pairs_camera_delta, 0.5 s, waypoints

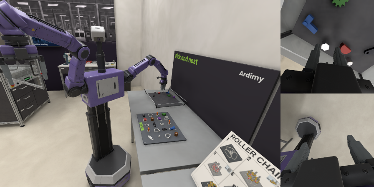R -436 -58 497, -1 92 39, -71 26 -65, 94. L 289 -58 1615, -2 93 38, -78 22 -59, 34. Base. Camera 1515, 1 -92 -39

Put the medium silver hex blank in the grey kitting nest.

R: position x=+0 y=+1 z=-1 | L: position x=+0 y=+30 z=+20 rotation rx=+0.5 ry=+0.5 rz=-0.1 | base forward=+0 left=+0 turn_left=+0.0
